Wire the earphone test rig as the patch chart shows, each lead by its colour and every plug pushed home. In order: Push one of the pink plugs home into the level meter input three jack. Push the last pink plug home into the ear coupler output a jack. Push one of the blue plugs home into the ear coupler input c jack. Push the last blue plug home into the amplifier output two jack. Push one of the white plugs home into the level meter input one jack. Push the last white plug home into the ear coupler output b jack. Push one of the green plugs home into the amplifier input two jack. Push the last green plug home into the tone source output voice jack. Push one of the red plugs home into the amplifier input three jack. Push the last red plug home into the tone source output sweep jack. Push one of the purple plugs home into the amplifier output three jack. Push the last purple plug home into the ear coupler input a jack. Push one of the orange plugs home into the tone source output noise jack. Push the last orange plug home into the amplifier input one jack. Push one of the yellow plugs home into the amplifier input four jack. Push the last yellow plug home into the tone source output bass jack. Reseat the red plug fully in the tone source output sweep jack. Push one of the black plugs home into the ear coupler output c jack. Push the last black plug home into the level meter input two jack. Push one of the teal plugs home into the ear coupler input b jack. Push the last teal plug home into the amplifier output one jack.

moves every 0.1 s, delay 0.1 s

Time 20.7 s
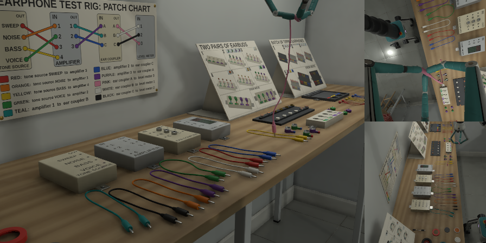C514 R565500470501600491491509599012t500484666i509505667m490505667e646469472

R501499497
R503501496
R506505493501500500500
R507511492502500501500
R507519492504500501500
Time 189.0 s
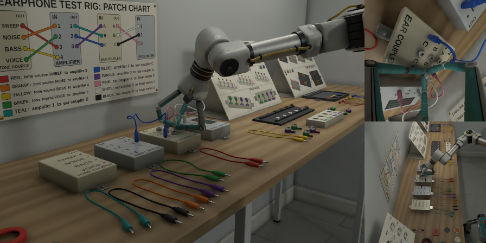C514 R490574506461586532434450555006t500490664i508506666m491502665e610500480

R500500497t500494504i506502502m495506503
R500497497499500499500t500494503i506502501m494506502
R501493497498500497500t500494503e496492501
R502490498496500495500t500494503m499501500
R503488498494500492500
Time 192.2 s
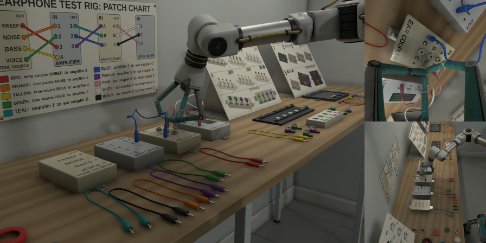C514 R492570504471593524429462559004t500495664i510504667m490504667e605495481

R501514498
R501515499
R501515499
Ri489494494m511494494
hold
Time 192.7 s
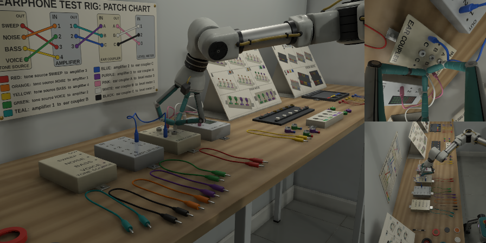C514 R492572504471592525429462559004t500496663i509505667m490505667e605496480

hold
R502507498t500499504i492495499m509496499
R502505498t500484519i507504517m493505517
R502503498t500458533i524514527m477514526
R500495499t500457528i532520525m468519525
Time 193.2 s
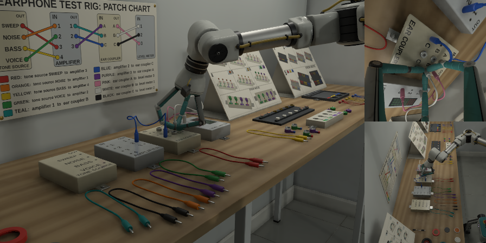C514 R492573504471593524429462559013t500491674i513507678m487507679e605497480

R501498498t500454521i528517514m472516514
R502504498t500454512i520512507m483510506
R503503497t500452508
R504501497498500497500t500448505i503502501m496502501
R503500498494500492500t500449502m499501500e486492498
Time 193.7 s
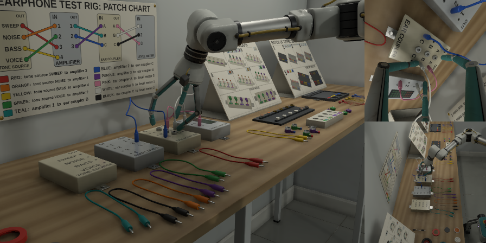C514 R491566505470592525429461559081t500471696i549528700m452528699e604495481

R502501500490500487500
R500501500486500483500
R499499501485500481500i500499500
R498496500486500483500
R497491500488500485500t500498500
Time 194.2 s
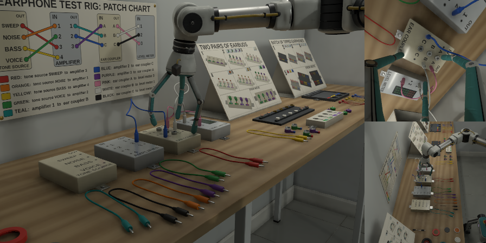C514 R493566505491599508424488563113t500424698i549528700m452528699e589490478

R498489498491500490500t500515502
Rt500519502
Rt500515501
hold
hold
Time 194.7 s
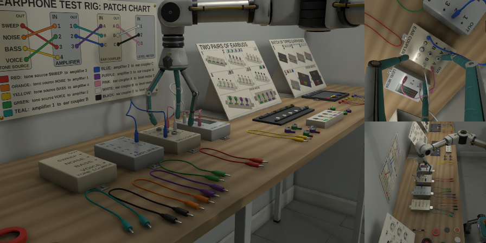C514 R493563504500600500423500564100t500443699i549528700m452528699e581489475

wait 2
R500497498
R500495498
R500493498
R500492499
R500491499
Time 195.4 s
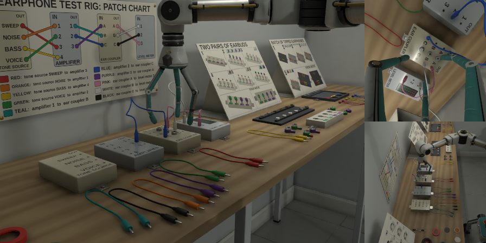C514 R492562504500600500423500564099t500444699i549528700m452528699e581488475

R500491499
R500491498
R501491498
R501491498
R501491498
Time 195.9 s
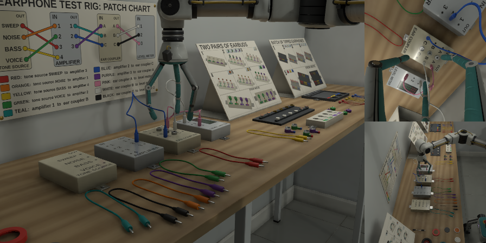C514 R493559504500600500423500564099t500444699i549528700m452528699e581487475

R500491499
R500491499
R500491499e498495498
R500491498
R500491498
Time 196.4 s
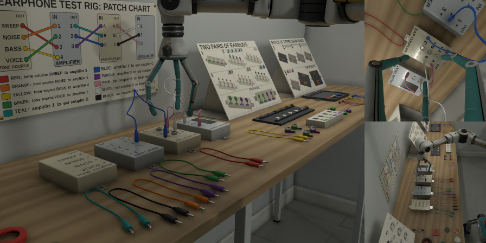C514 R492556504500600500423500564099t500444699i549528700m452528699e581485475

R500491498
R500492499
R500491499
R500491498
R500491498
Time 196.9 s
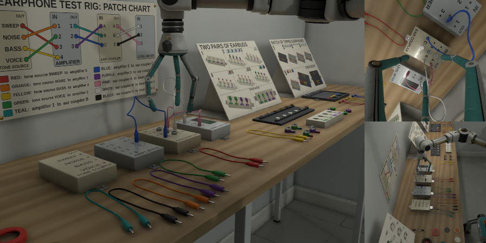C514 R492553504500600500423500564099t500444699i549528700m452528699e580484474

R500491498
R501491498
R501491498
R501491499
R500491499
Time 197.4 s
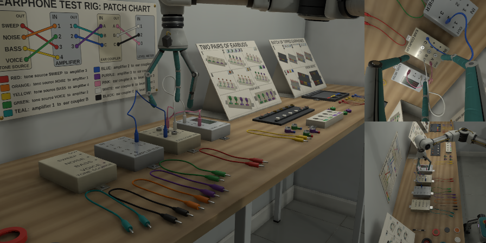C514 R493550504500600500423500564100t500444699i549528700m452528699e580482474

R500492499
R500494498
hold
R500497498
hold
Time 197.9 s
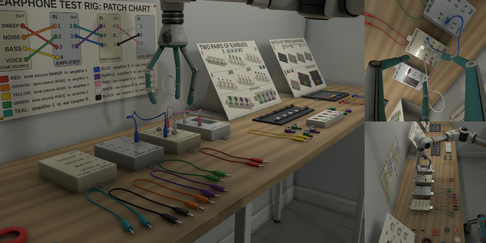C514 R492548504500600500423500564100t500444699i549528700m452528699e580481474

hold
hold
hold
hold
R500494498
R501488498
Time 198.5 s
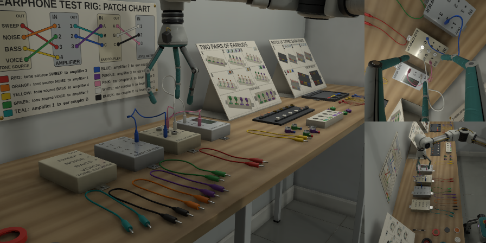C514 R492548504500600500423500564100t500444699i549528700m452528699e580481474

R500477498
R501468498
R500462498
R500461498e493483494
R501467499e494483494
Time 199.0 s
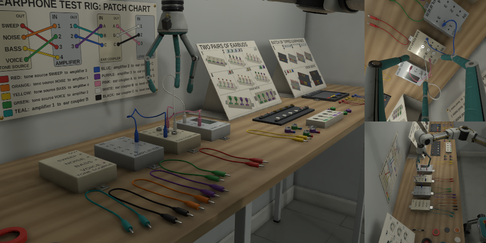C514 R492537504500600500423500564100t500444699i549528700m452528699e579477473

R501474499e494486495
R501484499e496492496
Re496500498
R500496498
hold
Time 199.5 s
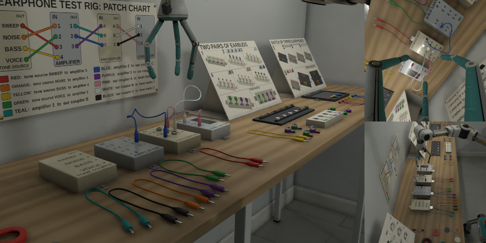C514 R492531504500600500423500564100t500444699i549528700m452528699e578473472

hold
hold
B500503500
B500513500
B500526500
B500540499
